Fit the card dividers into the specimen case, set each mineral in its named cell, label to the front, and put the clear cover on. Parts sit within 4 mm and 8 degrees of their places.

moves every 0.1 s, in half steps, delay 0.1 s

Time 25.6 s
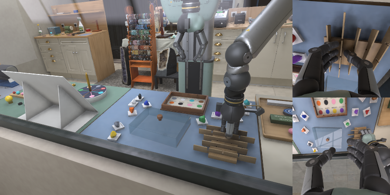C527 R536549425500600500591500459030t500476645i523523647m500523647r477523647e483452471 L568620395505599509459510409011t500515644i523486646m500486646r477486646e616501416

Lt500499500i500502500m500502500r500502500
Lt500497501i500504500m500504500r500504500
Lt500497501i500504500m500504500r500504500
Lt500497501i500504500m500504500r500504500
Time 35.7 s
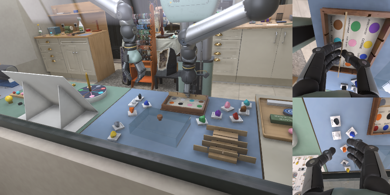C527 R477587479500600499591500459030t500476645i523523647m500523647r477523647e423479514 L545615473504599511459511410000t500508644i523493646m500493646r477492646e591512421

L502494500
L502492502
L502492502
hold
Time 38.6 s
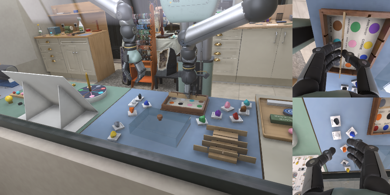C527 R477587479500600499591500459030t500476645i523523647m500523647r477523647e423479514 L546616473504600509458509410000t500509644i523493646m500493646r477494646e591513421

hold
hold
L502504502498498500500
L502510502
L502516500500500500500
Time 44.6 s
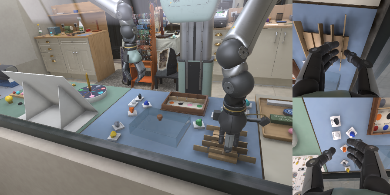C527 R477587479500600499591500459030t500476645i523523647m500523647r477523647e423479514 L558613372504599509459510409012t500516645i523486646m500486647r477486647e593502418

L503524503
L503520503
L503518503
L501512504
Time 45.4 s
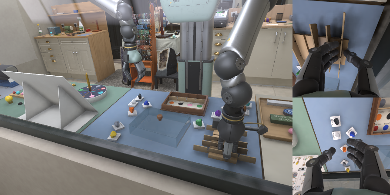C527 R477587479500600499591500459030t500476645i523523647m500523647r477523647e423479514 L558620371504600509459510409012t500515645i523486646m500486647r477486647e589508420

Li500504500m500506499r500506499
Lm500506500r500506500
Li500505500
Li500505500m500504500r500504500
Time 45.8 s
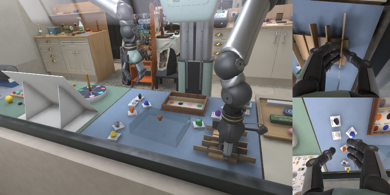C527 R477587479500600499591500459030t500476645i523523647m500523647r477523647e423479514 L558620371504600509459510409007t500515644i523489646m500490647r477491647e589508420

Li500505500m500505500r500505500
Li500505500
Lt500498499i500501499m500501499r500502499
L503502503t500494498i500501499m500502498r500503498
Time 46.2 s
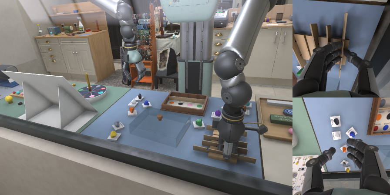C527 R477587479500600499591500459030t500476645i523523647m500523647r477523647e423479514 L558620372504600509459510409005t500516645i523493647m500493647r477494647e589508420

L503496503
L503486505t500494498i500502499m500503499r500504498
L503470505t500493498i500503499m500504499
L503458503t500494498i500503499
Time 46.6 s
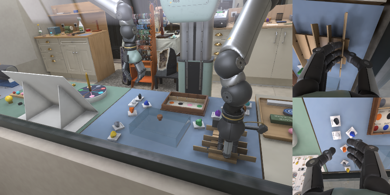C527 R477587479500600499591500459030t500476645i523523647m500523647r477523647e423479514 L558618372504599509459510409001t500513643i523494646m500494646r477495646e590507420

L503464503t500494498i500503499m500504499r500504499
L503476503i500504498m500504498
Lt500493497i500505498m500505498r500505498
Lt500492497
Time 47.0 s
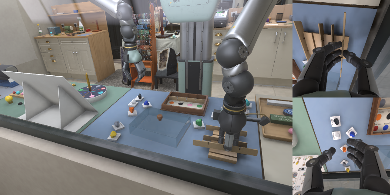C527 R477587479500600499591500459030t500476645i523523647m500523647r477523647e423479514 L558612372504599509459510409000t500512643i523494646m500495646r477496646e594501418

L503498503t500491497m500506498r500505498
Lt500490496i500505498
Lm500507497r500506497
Lt500489495i500507498r500507497
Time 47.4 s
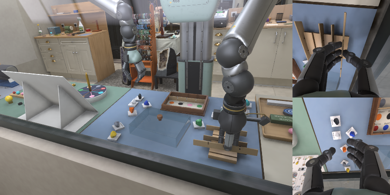C527 R477587479500600499591500459030t500476645i523523647m500523647r477523647e423479514 L558612372504599509459510409000t500511643i523495646m500495646r477495646e594501417

L503496503
L502490502
L501484504
L497478517t500488495i500507497m500508497r500507497
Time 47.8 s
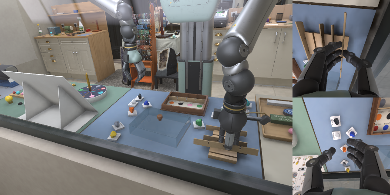C527 R477587479500600499591500459030t500476645i523523647m500523647r477523647e423479514 L558611372504599509459510409000t500511643i523495646m500495646r477496646e594500417

L497476533
L493478555
L487482574500502500500
L483488592e530480496
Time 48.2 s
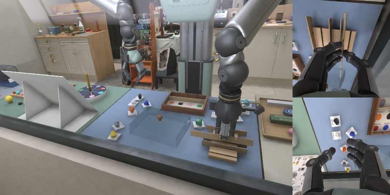C527 R477587479500600499591500459030t500476645i523523647m500523647r477523647e423479514 L556607380504599509459510409000t500511644i523495646m500496646r477496646e601496416

L483494604e526490497
L482496606500500498500
L482498606
L482498606500502500500
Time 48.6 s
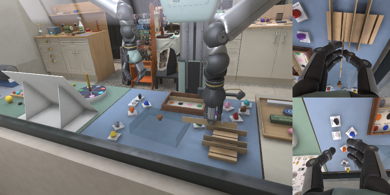C527 R477587479500600499591500459030t500476645i523523647m500523647r477523647e423479514 L552606402505600508459510409000t500511644i523495646m500496646r477496646e608493415

L484498606
L482498606
L482498606
L482498606e468510503
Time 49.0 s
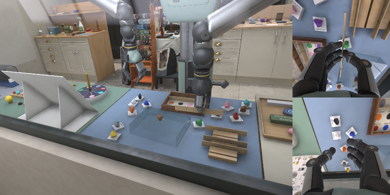C527 R477587479500600499591500459030t500476645i523523647m500523647r477523647e423479514 L548606425505600508458509410000t500511644i523495646m500496646r477496646e608496415

L481498604
L482498606
L484500599
L484508589500502500500
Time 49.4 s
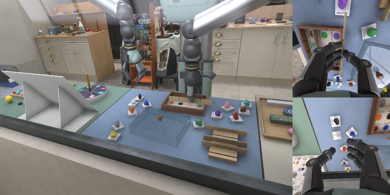C527 R477587479500600499591500459030t500476645i523523647m500523647r477523647e423479514 L543606448505600508458509410000t500511644i523495646m500496646r477496646e600499416

L489514574
L493522553
L496524529
L501520512
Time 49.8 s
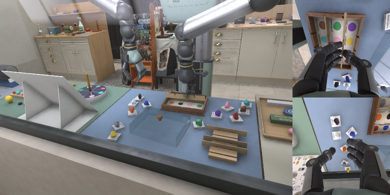C527 R477587479500600499591500459030t500476645i523523647m500523647r477523647e423479514 L541610461505600508457509410000t500511644i523495646m500496646r477496646e591505419

L503514503i500508496m500509496
hold
hold
hold
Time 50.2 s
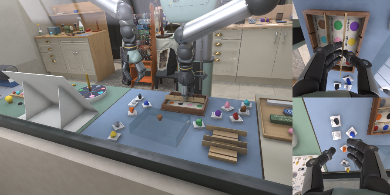C527 R477587479500600499591500459030t500476645i523523647m500523647r477523647e423479514 L541612462505600508457509410000t500511644i523496646m500496646r477496646e590507420

hold
L502500500
hold
L502500500
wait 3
L502500502506498507500
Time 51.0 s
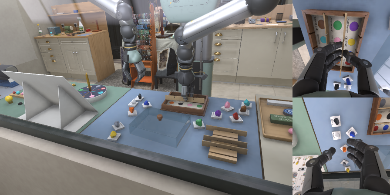C527 R477587479500600499591500459030t500476645i523523647m500523647r477523647e423479514 L540613462505600508457509410000t500511644i523496646m500496646r477496646e591507420

L504504501511498512500
L506506501508498510500
L504504501504498507500
L503502503503498503500
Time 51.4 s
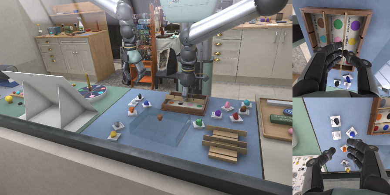C527 R477587479500600499591500459030t500476645i523523647m500523647r477523647e423479514 L541614462499599513458511410000t500511644i523496646m500496646r477496646e597509419

L503502505
L503502505500498502500
L503500505
L503500503500498500500
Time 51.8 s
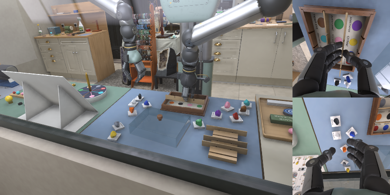C527 R477587479500600499591500459030t500476645i523523647m500523647r477523647e423479514 L541614463497599514458512410000t500511644i523496646m500496646r477496646e599509419

L502500502500500498500
L502502500497502497500
L504502499497502495500
L502502500497502495500
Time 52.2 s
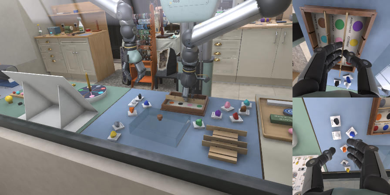C527 R477587479500600499591500459030t500476645i523523647m500523647r477523647e423479514 L541615463498599513458512410000t500511644i523496646m500496646r477496646e598510419

L502502500497500497500
L502502500500498498500
L502502500500498498500
L502500498500498500500
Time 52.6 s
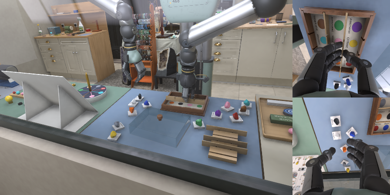C527 R477587479500600499591500459030t500476645i523523647m500523647r477523647e423479514 L541615462501599512459512410000t500511644i523496646m500496646r477496646e596510419

L502498498500496500500
L502500500
hold
L500502502500502500500
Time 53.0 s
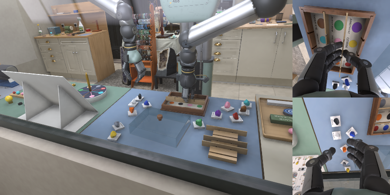C527 R477587479500600499591500459030t500476645i523523647m500523647r477523647e423479514 L541616462501599512461512409000t500511644i523496646m500496646r477496646e596510419

L501502504500504500500i500506497m500509495r500507497
hold
hold
L502504502
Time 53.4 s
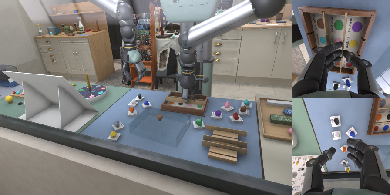C527 R477587479500600499591500459030t500476645i523523647m500523647r477523647e423479514 L541616462502599512459512409000t500511644i523496646m500496646r477496646e595510419

L502508502
L502514502
L502520502e493506504
L500518502
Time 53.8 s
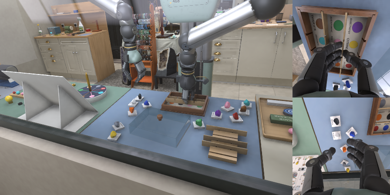C527 R477587479500600499591500459030t500476645i523523647m500523647r477523647e423479514 L541618462502599512459512409000t500511644i523496646m500496646r477496646e595511420

L500510500
L502504500
hold
L502500502
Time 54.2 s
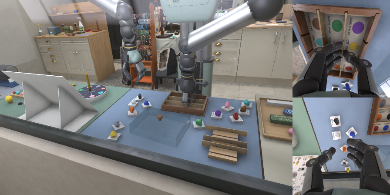C527 R477587479500600499591500459030t500476645i523523647m500523647r477523647e423479514 L541621462502599512459512409000t500511644i523496646m500496646r477496646e594512420

hold
Lt500491496i500505498m500507497r500505498
Lt500497499i500502499m500502499r500502499
Lt500501500i500499500m500499500r500499500
hold
Lt500501500i500499500m500499500r500499500
Lt500501500i500499500r500499500
Lt500503500i500497500m500497500r500497500
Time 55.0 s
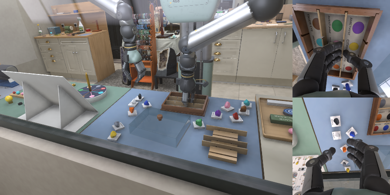C527 R477587479500600499591500459030t500476645i523523647m500523647r477523647e423479514 L541621462502599512459512409001t500513644i523494646m500494646r477494647e594512420

Lt500504500i500496500m500497500r500496500
Li500497500r500497500
Li500495500m500494500r500495500
L502498502i500495500r500495500
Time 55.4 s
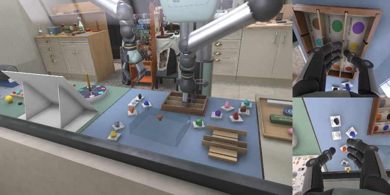C527 R477587479500600499591500459030t500476645i523523647m500523647r477523647e423479514 L541621462502599512459512409007t500516644i523491646m500492646r477491647e594512420

L502490502t500500501m500495500
L504480499t500499501i500497501r500497500
L506468491
L512460481500500498500
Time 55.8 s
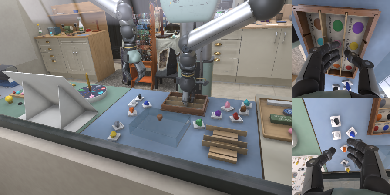C527 R477587479500600499591500459030t500476645i523523647m500523647r477523647e423479514 L541619462502599512459512410013t500517645i523486646m500486646r477486647e595511420

L524462458
L535472435
L549484412
L556494396498500498500
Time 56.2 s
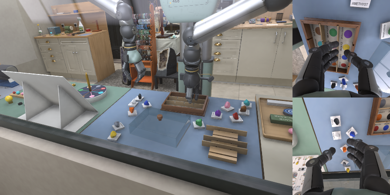C527 R477587479500600499591500459030t500476645i523523647m500523647r477523647e423479514 L546612453503599512459512409013t500516645i523485647m500486646r477486647e602504417

L558498389
L558500387e557472498
L557500392498500500500e547476500
L557498392496500499500e535482501
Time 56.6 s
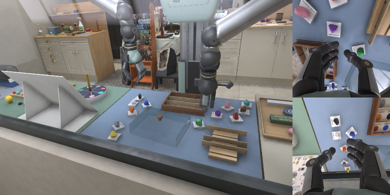C527 R477587479500600499591500459030t500476645i523523647m500523647r477523647e423479514 L558611429503599512459512409013t500516645i523485647m500486646r477485647e617498416

L551500403e525486501
L544500419
L532498440498502498500
L519498465
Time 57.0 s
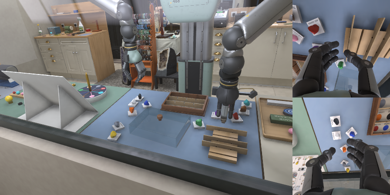C527 R477587479500600499591500459030t500476645i523523647m500523647r477523647e423479514 L570611408504599510460511409013t500516645i523485647m500486646r477485647e624495416

L509498484
hold
hold
hold
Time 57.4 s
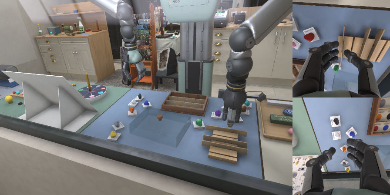C527 R477587479500600499591500459030t500476645i523523647m500523647r477523647e423479514 L572611403504599509459510410013t500516645i523485647m500486646r477485647e625494416

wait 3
L501498504
hold
hold
L500500502
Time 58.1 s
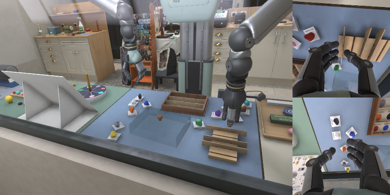C527 R477587479500600499591500459030t500476645i523523647m500523647r477523647e423479514 L572611403504599509459510409013t500516645i523485647m500486646r477485647e625494416

hold
L500502502
L500506502
L500514502
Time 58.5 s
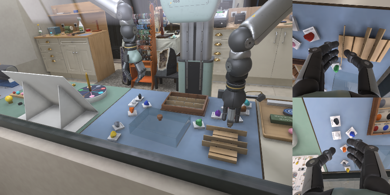C527 R477587479500600499591500459030t500476645i523523647m500523647r477523647e423479514 L572611403504599509459510409013t500516645i523485647m500486646r477485647e625494416

L502520502
L502524502500498500500
L500526500
L500524500
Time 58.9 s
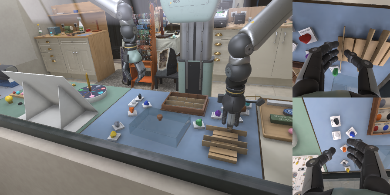C527 R477587479500600499591500459030t500476645i523523647m500523647r477523647e423479514 L572616403504599510460511409013t500516645i523485647m500486646r477485647e623497416

L502520502
L500512502
L500506502
hold
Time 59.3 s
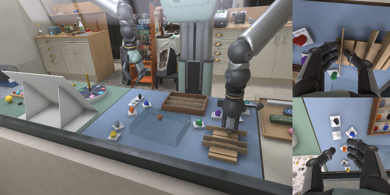C527 R477587479500600499591500459030t500476645i523523647m500523647r477523647e423479514 L572620402504599509460510409012t500515644i523485647m500486646r477485647e622500416

L501504504
Lt500500501i500502500m500501500r500502500
Lt500497501i500505500m500504500r500505500
Lt500497501i500506500
Lt500496501i500506500m500504500r500505500
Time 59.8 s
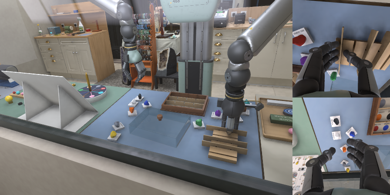C527 R477587479500600499591500459030t500476645i523523647m500523647r477523647e423479514 L572620402504600509460510409009t500514644i523487647m500487646r477487647e622500416

Lt500496500i500506500m500504500r500505500
Lt500495500i500505500m500504500r500505500
Lt500498500i500501499m500504500r500502500
L503498505t500501500m500505500r500500499
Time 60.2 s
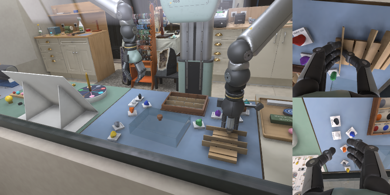C527 R477587479500600499591500459030t500476645i523523647m500523647r477523647e423479514 L572620402504600509460510409001t500510645i523492648m500491646r477492647e622500416

L503488505t500494497i500505498m500502499r500504498
L503472503t500488494i500508497m500504497r500507497
L500462502t500483492i500510497m500506497r500509497
L500466502m500506497
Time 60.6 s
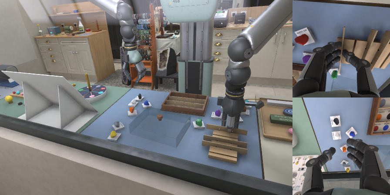C527 R477587479500600499591500459030t500476645i523523647m500523647r477523647e423479514 L572617403504599509460510409000t500510645i523494647m500493646r477493646e623498416

L502476502t500485493
Li500509496r500509496
L500496502
hold
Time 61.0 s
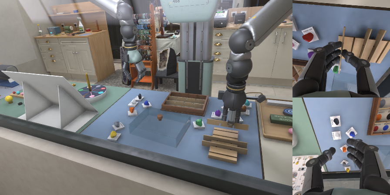C527 R477587479500600499591500459030t500476645i523523647m500523647r477523647e423479514 L572612403504599509460510409000t500509644i523494647m500493646r477493647e625495416

hold
L500492502
L501486504500502500500
L496478509500506500500
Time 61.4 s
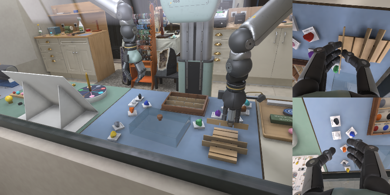C527 R477587479500600499591500459030t500476645i523523647m500523647r477523647e423479514 L572611403504599509459510409000t500509644i523494647m500493646r477493647e625495416

L490474519500510500500
L479476535500520500500
L469482554500532500500e470486494
L457490568500544500500e454488494
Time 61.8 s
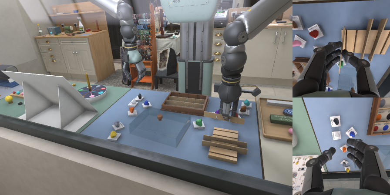C527 R477587479500600499591500459030t500476645i523523647m500523647r477523647e423479514 L569607408506599509449511415000t500509644i523494647m500493646r477493647e624493416

L451494578500550500500
L450498582500552500500
L450500584500552500500
L448498585500554500500
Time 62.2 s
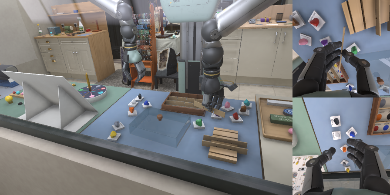C527 R477587479500600499591500459030t500476645i523523647m500523647r477523647e423479514 L558606425509599506421511440000t500509644i523494647m500493646r477493647e613491415

L448498585500554500500
L450498584500552500500
L450498584500552500500e408504518
L448498585500554500500e407500522
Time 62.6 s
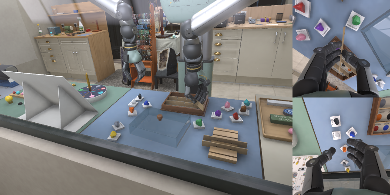C527 R477587479500600499591500459030t500476645i523523647m500523647r477523647e423479514 L546606443511599502404511476000t500509644i523494647m500493646r477493647e596493416

L448500585500554500500e408504528
L452500582500552500500e413506533
L454500579500550502500
L459508568500542502500
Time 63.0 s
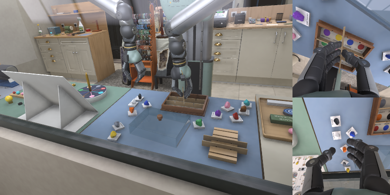C527 R477587479500600499591500459030t500476645i523523647m500523647r477523647e423479514 L534606460511599498402512516000t500509644i523494647m500493646r477493647e575493422

L469516556500534500500
L483522534500522500500
L492526518500512500500t500486493i500510495
L498522509
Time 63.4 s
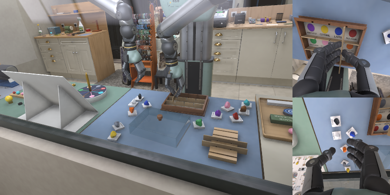C527 R477587479500600499591500459030t500476645i523523647m500523647r477523647e423479514 L528610470511599495408512538000t500509644i523494647m500493646r477493647e562497430

L500514502
L502506500
hold
hold
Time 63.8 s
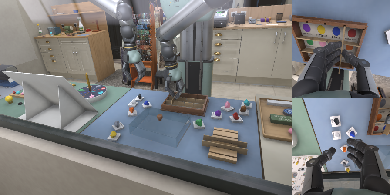C527 R477587479500600499591500459030t500476645i523523647m500523647r477523647e423479514 L527613471511599495408512539000t500509644i523494646m500493646r477493647e561499431

hold
hold
L504498501
L506498499
L504498499
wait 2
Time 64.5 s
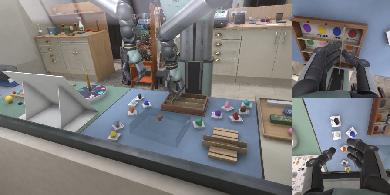C527 R477587479500600499591500459030t500476645i523523647m500523647r477523647e423479514 L528613471511599495408512538000t500509644i523494646m500493646r477493647e561499431

L500498500503502497500
L498498498507504494500
L497500497505502495500
L500502498503500497500
